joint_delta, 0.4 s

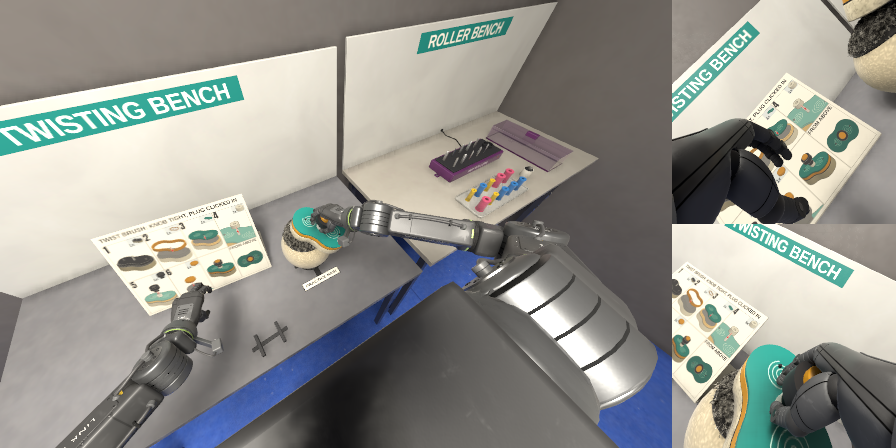R joints 8 60 -34 122 22 -35 54, 476 -204 266, 27 31 -91, 93 16 32, 19, tips 12 32 102, 18 65 106, 4 62 103, -10 67 102, -23 70 92. L joints 17 51 -59 116 -21 -42 69, 469 149 192, 43 -7 -90, -84 32 -43, 41, tips 12 -12 104, 20 -66 106, 5 -67 105, -8 -34 55, -18 -33 50. Torso joints 927. Base. Head -31 52. Camera 116 -40 790, 53 -32 -79, -52 -85 0

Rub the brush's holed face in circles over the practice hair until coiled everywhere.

R623499425394693581413484t502525488i500494500m500491498r500501500 L503499499496503502499501i500500500m499500500r500500500l500500499 E500500
